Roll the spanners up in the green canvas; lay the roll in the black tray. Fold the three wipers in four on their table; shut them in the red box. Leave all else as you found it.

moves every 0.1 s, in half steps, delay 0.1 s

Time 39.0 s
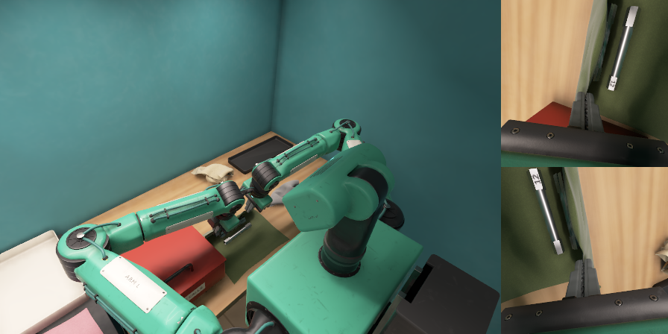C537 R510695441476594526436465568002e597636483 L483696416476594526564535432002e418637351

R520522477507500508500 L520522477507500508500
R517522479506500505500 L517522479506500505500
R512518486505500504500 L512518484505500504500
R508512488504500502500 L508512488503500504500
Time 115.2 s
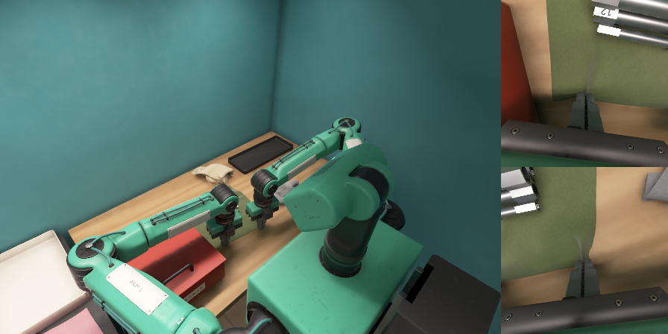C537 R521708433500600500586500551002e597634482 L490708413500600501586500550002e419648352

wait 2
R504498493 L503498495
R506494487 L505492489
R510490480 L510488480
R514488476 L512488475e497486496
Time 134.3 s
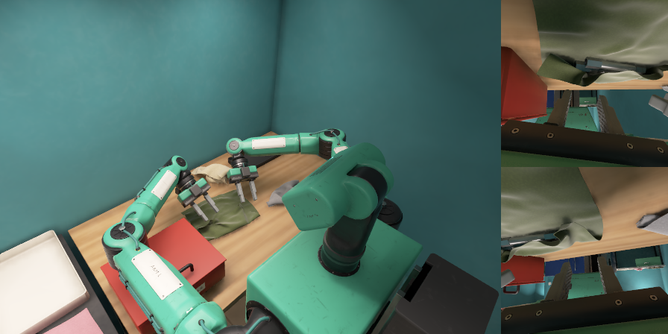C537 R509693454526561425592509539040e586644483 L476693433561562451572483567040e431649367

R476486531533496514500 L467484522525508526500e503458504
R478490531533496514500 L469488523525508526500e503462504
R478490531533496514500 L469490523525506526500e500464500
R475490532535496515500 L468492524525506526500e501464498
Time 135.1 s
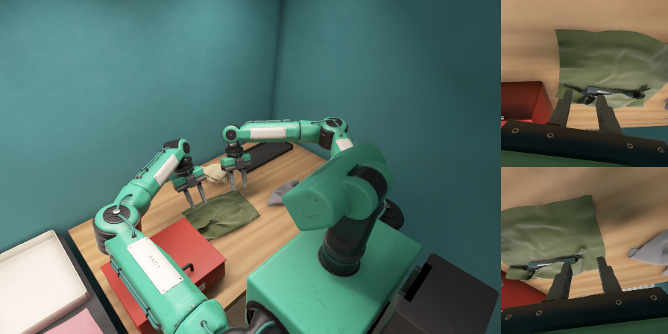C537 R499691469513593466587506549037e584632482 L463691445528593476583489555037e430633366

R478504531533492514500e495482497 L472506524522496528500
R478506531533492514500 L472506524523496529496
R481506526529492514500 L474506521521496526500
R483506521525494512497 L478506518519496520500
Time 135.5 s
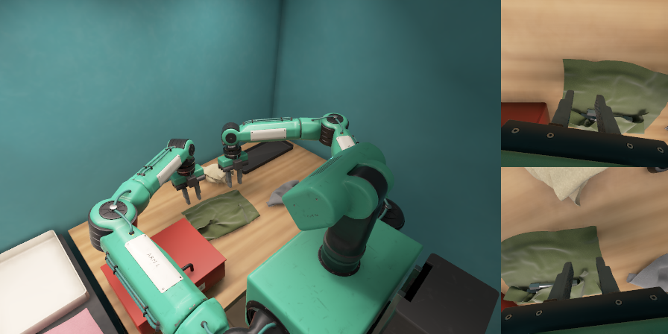C537 R495692475506599487583502555035e584629482 L458692450511599491583496556033e430629365

R488504516520496510500 L484504514514496516500
R490502511514498507500 L489504508510498512500
R496500505507498504500
R500500500
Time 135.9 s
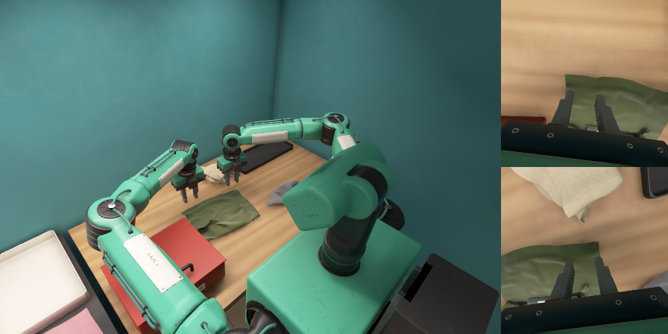C537 R492693479500600500582501558032e585629482 L455694453500600500582500558033e429627363

hold
hold
R501496503500504500500 L506496492500508500503
R504494511500506500500 L513492486500516500510
R506490519501508498500 L520488481500526500500
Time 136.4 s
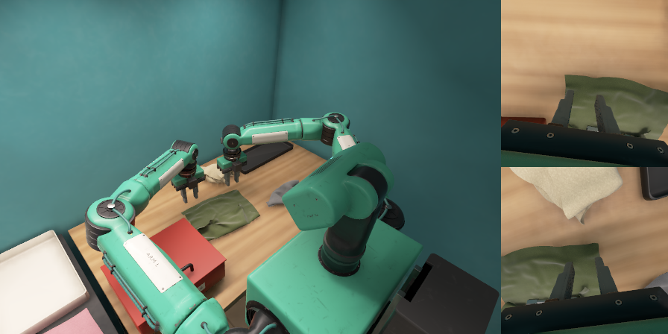C537 R493694479500600499582501557032e585629482 L455693453500600500583500556036e429627363

R507490526503510499500 L525488477502534501508e496488494
R506490525502512501500 L528490476502538501500e496490494
R506490521500510500500 L528488476500538500507
R504492515500508500500 L528490478498538499500
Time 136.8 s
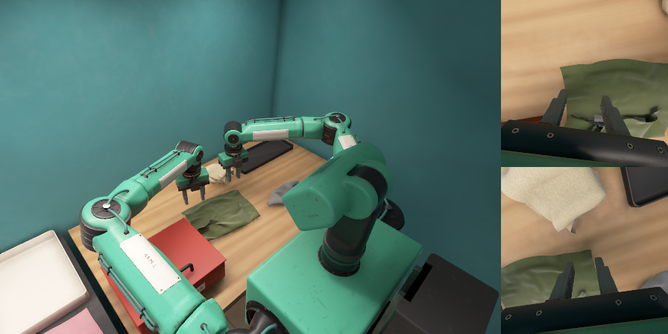C537 R494692485500600500587500550032e586628482 L461691448500600501595500532058e427625361

R501494512 L528492478500538500508
R502496505500502500500 L530496479500538500500
L529496481500538500506
L529496481500538500500
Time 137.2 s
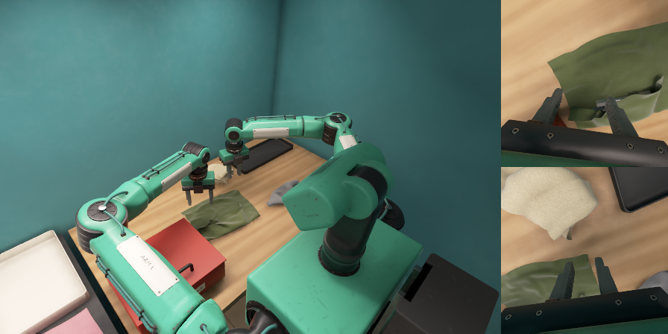C537 R494691488500600500588500548032e587628482 L466690445500600500600500507066e426625360

L528498480500538500503e503498504
L527498482500538500500
L528500485500536500504
L529502485500536500500
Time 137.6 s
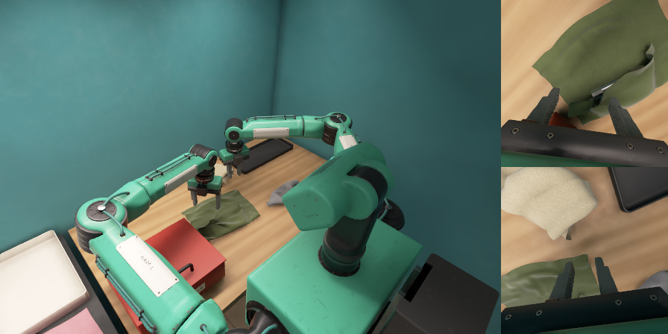C537 R495691488500600500588500547032e587628482 L473690441500600500597500475079e427625360

L529504487500538500504
L530504488500538500500
L530506488500538500503
L532506489500538500500e508504511
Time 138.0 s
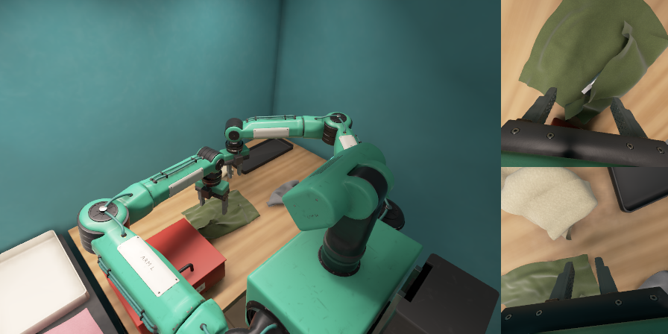C537 R495691488500600500588500548032e587628482 L479691439500600500586500449086e427626361

L531508491500538500504
L530510493500538500500
L530512493500536500503
L529512492500534500500
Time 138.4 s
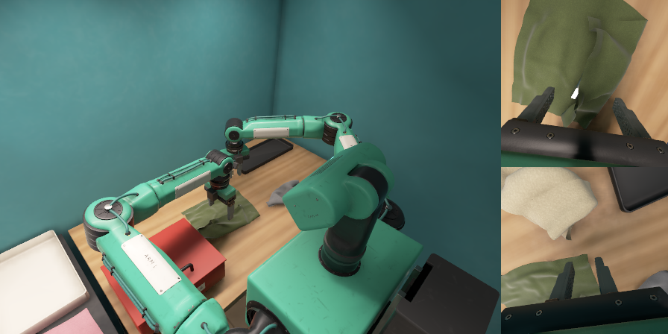C537 R495691488500600500588500548032e587628482 L486693437500600500568499427093e429628364

L525510494502528501500
L518508495502522501500
L513506497500516500500
L506516496
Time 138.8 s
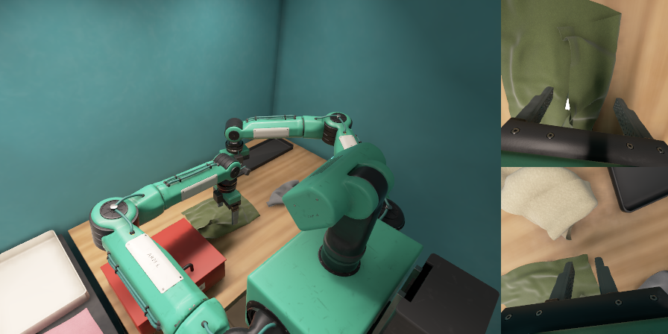C537 R495691488500600500588500548032e587628482 L491696436500600500552500415093e431630366

L502528496e504514506
L499540497e499518502
L501542498
L501536498
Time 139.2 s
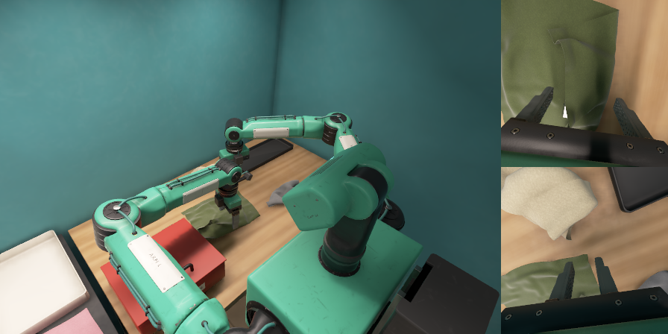C537 R495691488500600500588500548032e587628482 L491703436500600500551500414093e431633367

L499526497
L499512497
hold
hold
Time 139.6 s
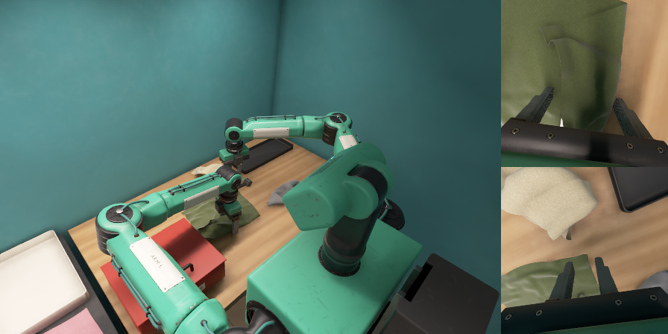C537 R495691488500600500588500548032e587628482 L491708436500600500551500414093e431635367

L499498497500500500494
hold
L499498497500500500496
hold
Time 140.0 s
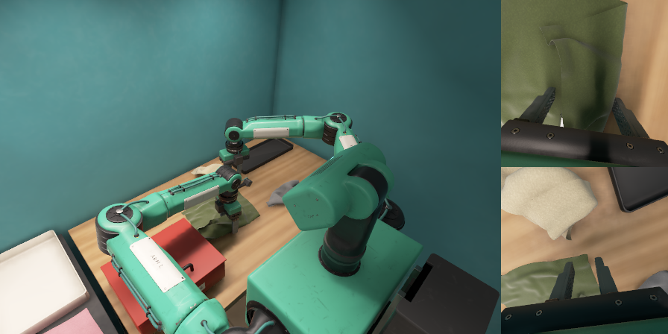C537 R495691488500600500588500548032e587628482 L491708436500600500551500414083e431635367

L501498498500500500494
hold
L501498498500500500495
hold
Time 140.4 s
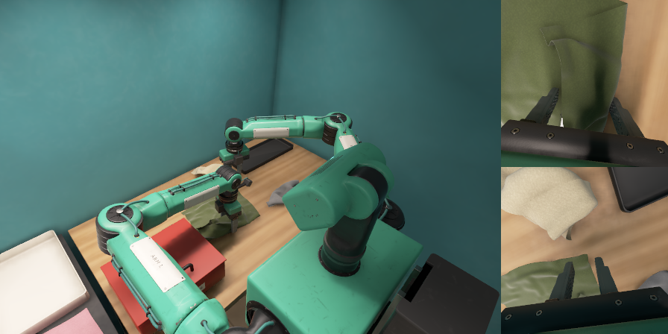C537 R495691488500600500588500548032e587628482 L491708436500600499551499414072e431636367

L500498496502500501495
L501498494
L502498492501500498495
L504498493
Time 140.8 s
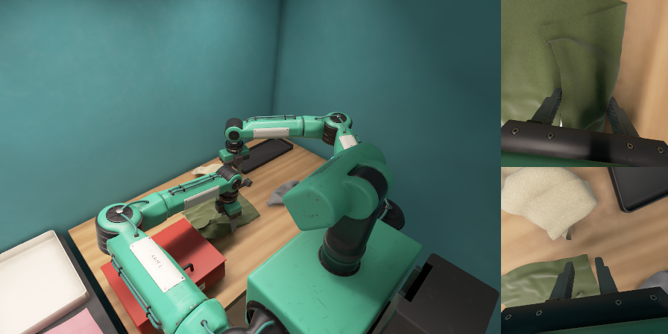C537 R495691488500600500588500548032e587628482 L491708436500600500551500414062e431635367

L504498493500500500494
L504498493
L504498493500500500495
L504498493
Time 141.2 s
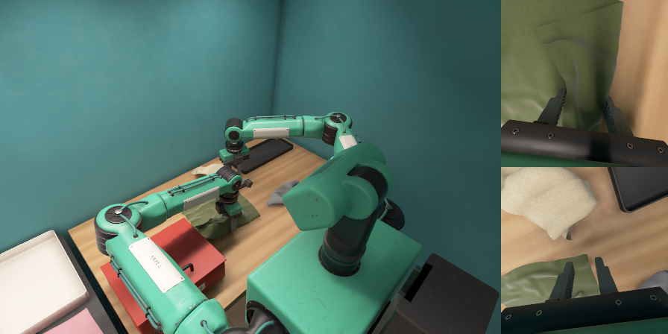C537 R495691488500600500588500548032e587628482 L492708435500600500551500414057e431635366

L504498493500500500494
hold
L503498495
hold
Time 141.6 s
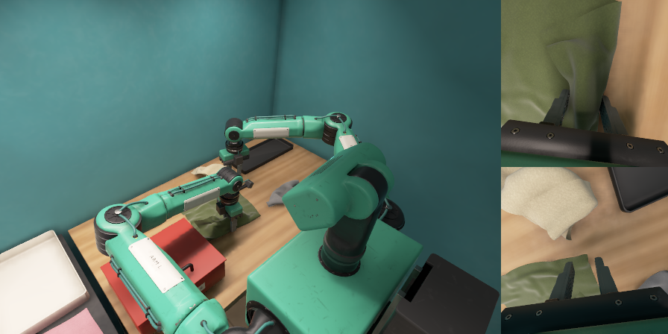C537 R495691488500600500588500548032e587628482 L493708434500600500551500414047e430635366

hold
L499498497
hold
hold
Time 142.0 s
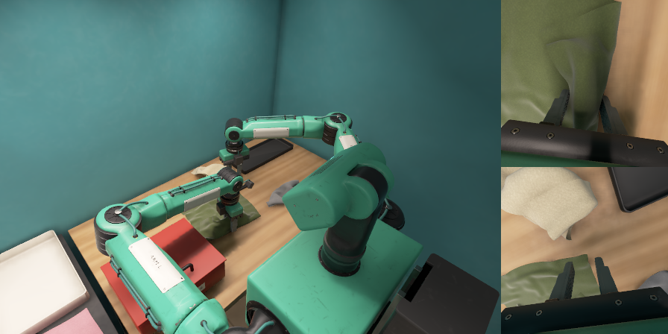C537 R495691488500600500588500548032e587628482 L493708434500600500551500414047e430635366

hold
hold
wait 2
L499498497500500500506
hold
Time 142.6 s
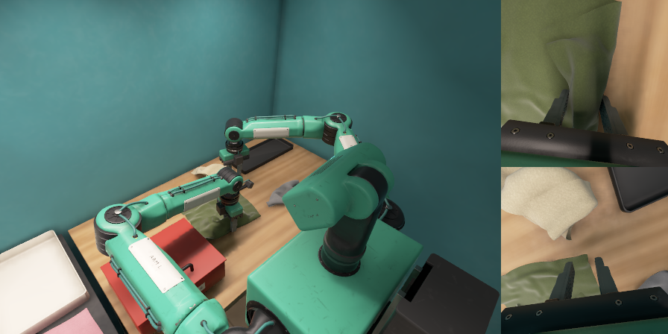C537 R495691488500600500588500548032e587628482 L493708434500600500551500414047e430635366

hold
hold
L502498496500500500505
hold
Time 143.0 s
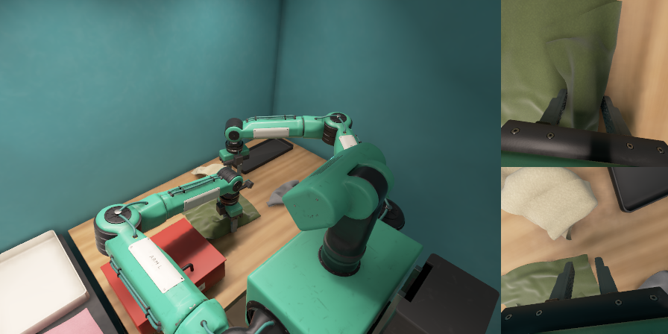C537 R495691488500600500588500548032e587628482 L493708434500600500551499414053e430635366

L501498498500500500506
hold
L499494497
L500470496
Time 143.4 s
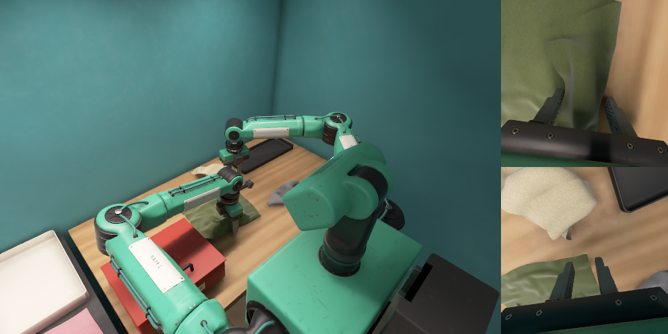C537 R495691488500600500588500548032e587628482 L493708434500600499551499414064e430635366

L499444497e500468496
L499434497502494501500
L499440497500486500495
L491456500500474500500
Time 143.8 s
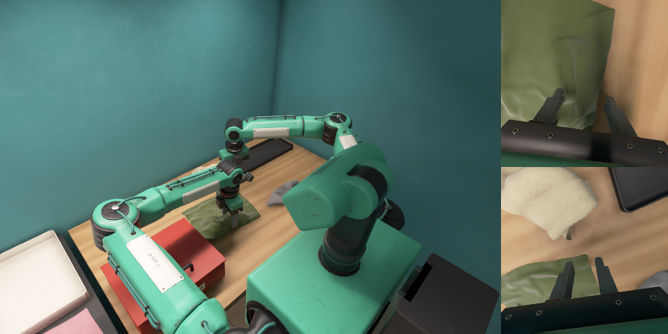C537 R495691488500600500588500548032e587628482 L493697434500600500553500415062e430628365

L480474504500466500496
L472482506501462498500
L465484507501460498496
L460486509500460500500e494490490
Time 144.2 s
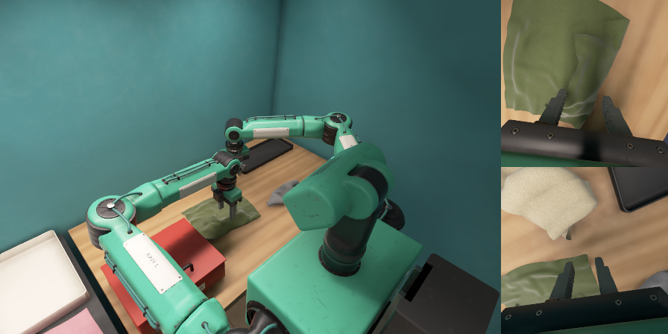C537 R495691488500600500588500548032e587628482 L488691436501600500573500432050e429626363

L457490510500462500497e494490490
L452490512500460500500
L451492514500462500496
L451494514500462500500
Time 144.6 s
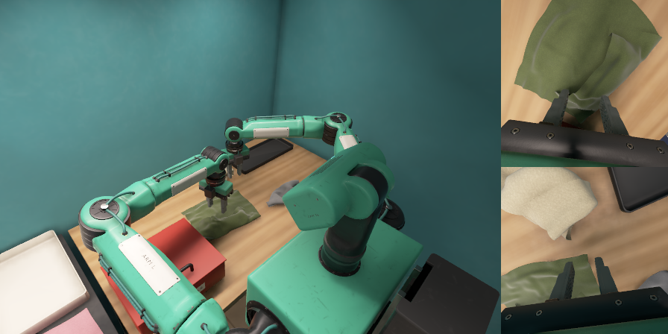C537 R495691488500600500588500548032e587628482 L478689439501600500590499456043e427624360

L454496513500460500496
L460496514500460500500
L463496515502462501500e502496501
L465500516502462501500
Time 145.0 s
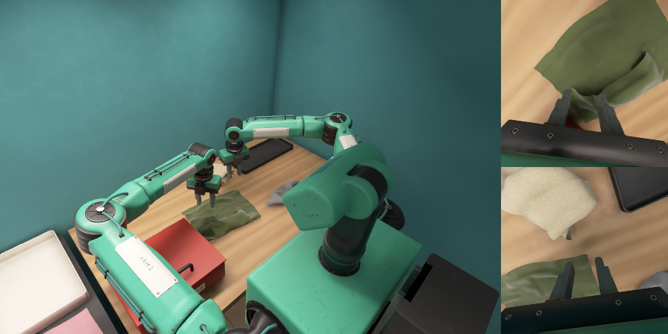C537 R495691488500600500588500548032e587628482 L469689443501600500599499484040e426624359

L464502518500462500500
L464506518500462500500
R498498495 L463510520500460500496
R495504488 L463514520500462500500
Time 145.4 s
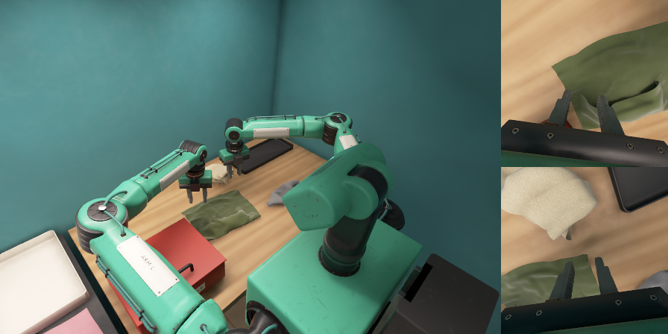C537 R495691488500600500588500547032e587628482 L461690447500600500599500513040e427626361

R489514481 L465516521500462500500e509512513
R483526476 L468520520502460501500e509510513
R480536472 L472524517502460501497e509512513
R486542478e480514499 L477528511500462500500
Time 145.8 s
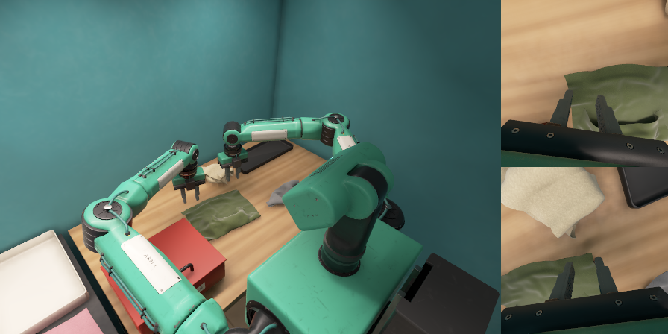C537 R492696484500600500588500548032e583630482 L454694452500600500591500542033e428628363

R493542488 L483532507500464500500
R496540494 L491538505502470501500
R500536496 L496542500502480501500
R501526498 L499542497500490500500
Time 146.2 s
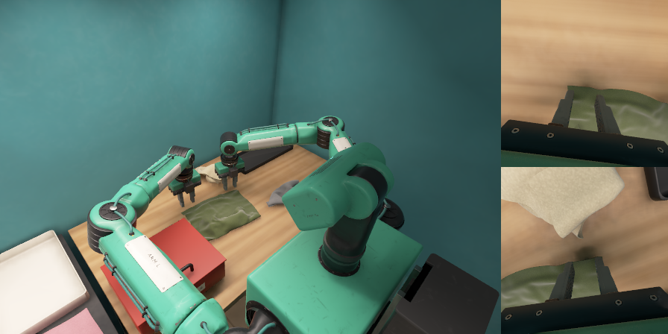C537 R490705482500600500588500547032e581634482 L451702454500600500578500563033e429632364

R501518498 L501538498
R499508497 L501524498
hold
L499502497500500500497
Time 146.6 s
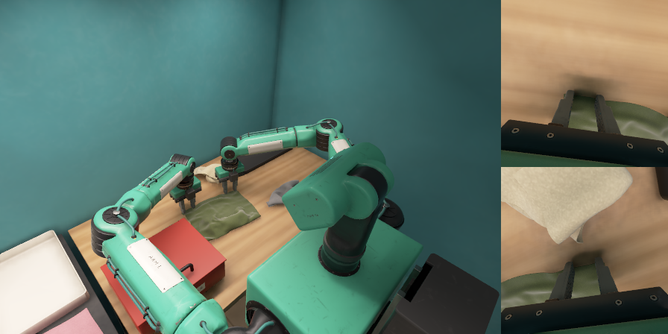C537 R490708482500600500588500547032e581635482 L451708455500600500576500565033e429635365

hold
hold
hold
hold
R497502496500500500495 L501502498502500501497
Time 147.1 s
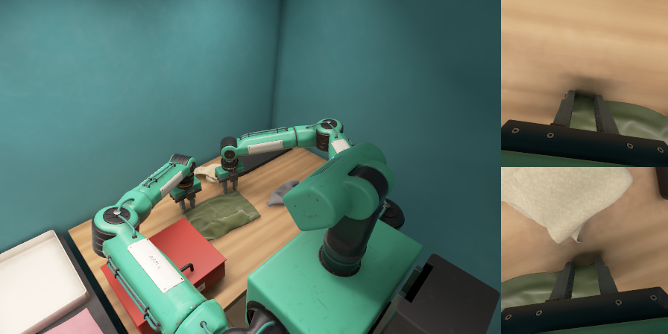C537 R490708482500600500588500547032e581635482 L451708455500600500576500565030e429635365

R496502494 L503502499502500501494
R495502493502500501494 L504502502500500500494
R494502495 L505502503500500500494
R495502496500500500494 L505502503501500498495
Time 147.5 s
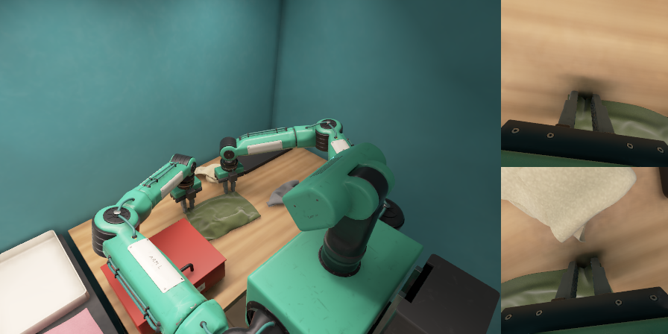C537 R489708481500600500588500548021e580635482 L452708455500600500576500565018e430635366

R495502496 L506502501501502498494
R494502495500500500495 L506502501
R495502493 L507502504500500500496
R495502493500500500497 L507502504
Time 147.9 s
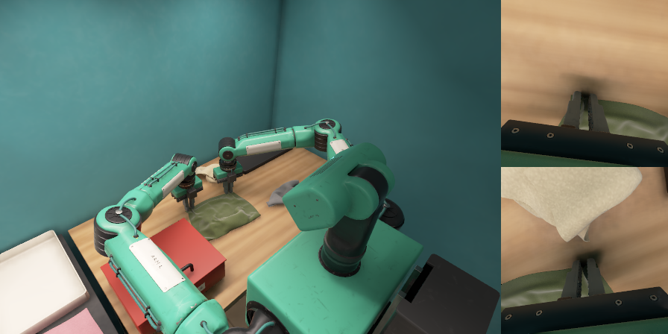C537 R488708481500600500588500548010e579635482 L453708456500600500576500565006e431636367

R494502495 L506502501500500500497
L504502500
L503502499500500500505
L501502498
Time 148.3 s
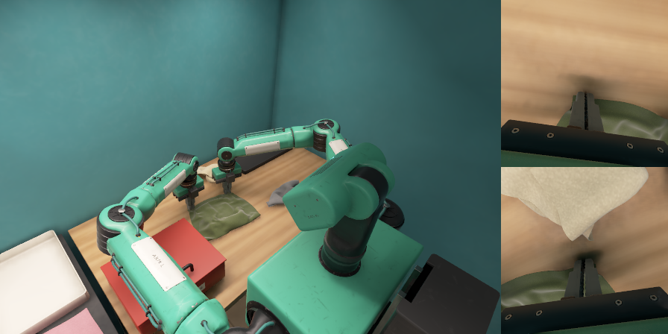C537 R487708480500600500588500548004e578635482 L454708457500600500576500565004e431636367

R501502498500500500497 L499502497500502500497
hold
hold
hold
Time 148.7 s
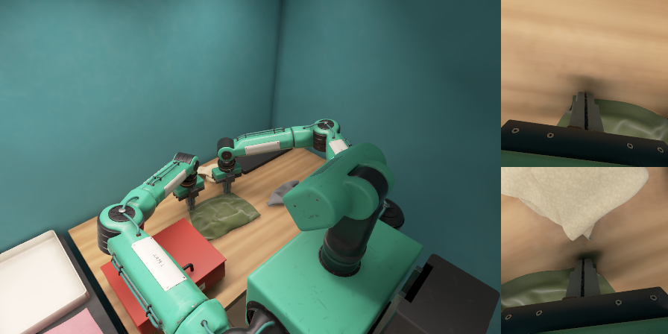C537 R487708480500600500588500548002e578635482 L454708457500600500576500564002e431636367

hold
R501502498500500500504
L501502498500500500504
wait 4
R503488495 L503490495
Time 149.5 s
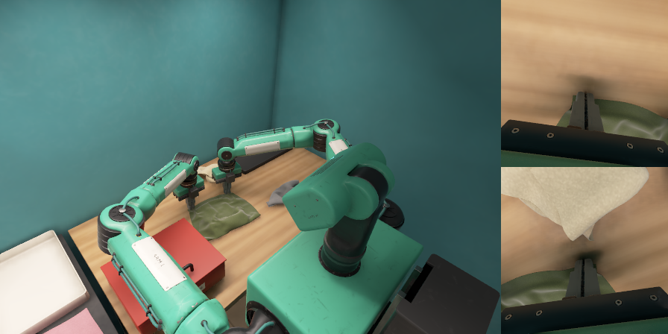C537 R487708480500600500588500548002e578635482 L454708457500600500576500565002e431636367

R504474491 L504476491
R507454486502500501500e505474498 L506458487503500499500e495476493
R511442481 L511448483502502501500e494468486
R516438477504500502500 L513444478504506502500e492466485
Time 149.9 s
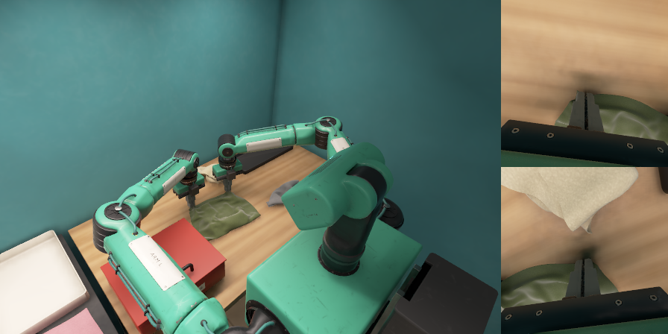C537 R489700478499600500588500548002e581631481 L455701455499600501577500564002e430631365

R516440477504498502500 L516444477504508502500
R515442474504498502500 L514446476504508502500
R517444470504498500500 L515450474503510504500
R519450465505498503500 L517454470505510504500
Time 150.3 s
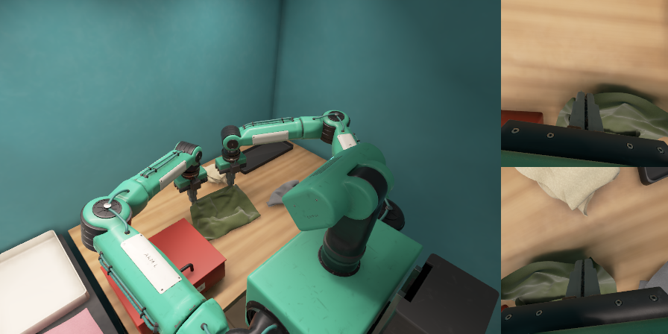C537 R492688473498600504587500549002e585625481 L458690450497600504581500559002e427623360

R522450464505498503500 L520456468505508503500
R524454460505498503500e520474496 L524458465505508503500
R526456457505498503500 L524460460505508503500
R527464453505500503500 L525464459505508503500e489472472
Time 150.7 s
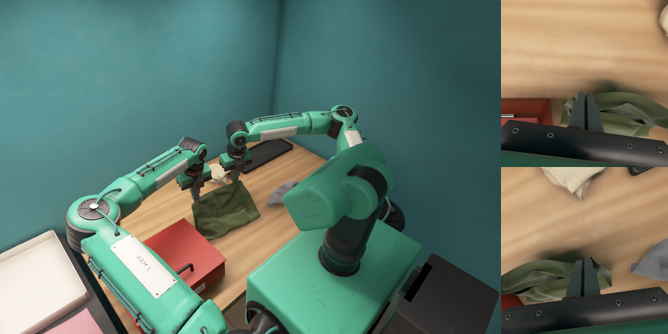C537 R497678465495600508587500550002e590619480 L463681443495600508584500554002e424617354

R528470451505500503500 L526470457505508504500e492474476
R531478451505498503500 L528480456505506504500e492480476
R532486449505498503500 L529486454505502503500e490486475
R532488444505500503500 L528490451505500503500e491488478
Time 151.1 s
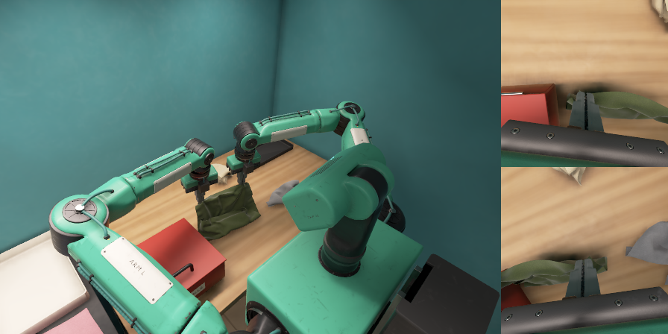C537 R503674456493599512586500551002e593617479 L468677435493599512586500550002e423613350

R533490443505500503500 L529490450505500503500e491486478
R534494445505500503500 L531492451505500503500e493486479
R531498451505500503500 L529498454505500503500
R529512454505500503500 L527508458507500504500
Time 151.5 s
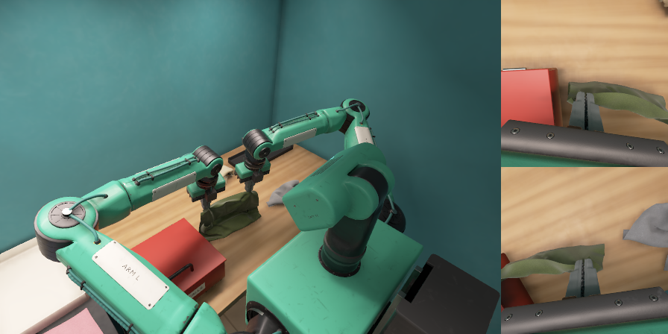C537 R510672443490598517586500551002e596614479 L475676423490598517586500551002e420609343

R527528455504500502500 L526520461510500507500
R525542459503500504500 L524534465510500507500
R523552462505500504500 L522544469511500505500
R519552469505500503500e484516505 L518546473511502505500
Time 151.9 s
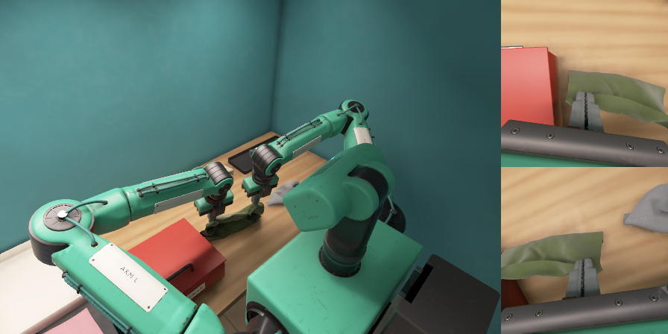C537 R516681435488597520586500550002e595616479 L480683416486596524586500551002e419609342

R516552472505500503500e479512503 L514544476512502508500
R511548477505500503500e480518504 L511542481510500507500e501508512
R511544483505500503500e479522506 L510540485509500504500
R508532488504500502500 L504530491507500504500
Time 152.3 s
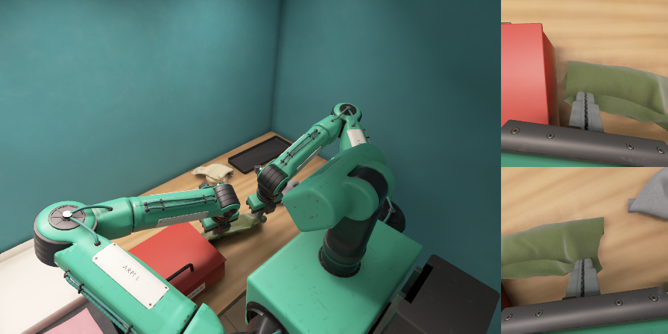C537 R519692430486596524586500550002e590620480 L482692412482593532586500550002e419612344

R504522491504500502500 L504522493505500503500
R501512494
hold
L501498498
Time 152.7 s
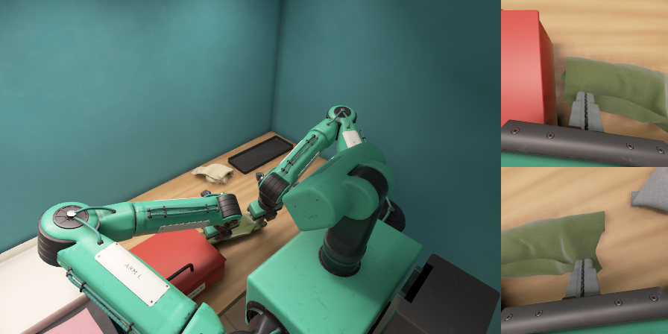C537 R519695429486596525586500550002e588622481 L482695411481592534586500550002e419613345

hold
R501498498
hold
hold
R503498499
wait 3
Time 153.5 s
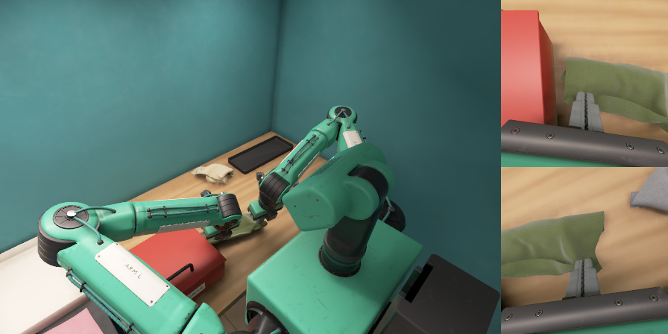C537 R519695429486596525586500550002e589622481 L482695412481592534586500550002e419613345

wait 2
R499490502503500504500 L500490500505500503500
R497480505505500504500 L498480504508500506500
R496466507509500504500 L496468507512500508500
R496460509511500505500 L495460511515500510500
